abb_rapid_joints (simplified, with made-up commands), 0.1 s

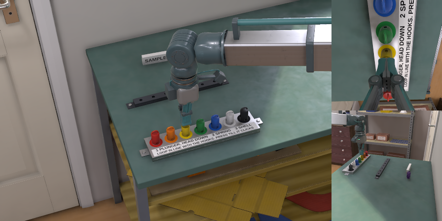R joints 18 82 161 161 0 -82 147, 786 -244 71, 0 0 -100, -25 97 0, 0. Torso joints 695. Base. Camera 864 810 1059, -2 -74 -67, -100 7 -5
MoveAbsJ [18.3,82.1,161.4,161.4,-0.2,-82.0,147.5], v10, fine, tool0;
g_MoveTo 0.0;
Set_torso [695.2];
Set_base [0.0,0.0,0.0];

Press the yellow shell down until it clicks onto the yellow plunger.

MoveAbsJ [18.3,80.6,164.0,164.0,-0.2,-80.7,147.4], v150, fine, tool0;
g_MoveTo 0.1;
Set_base [0.1,0.0,0.0];
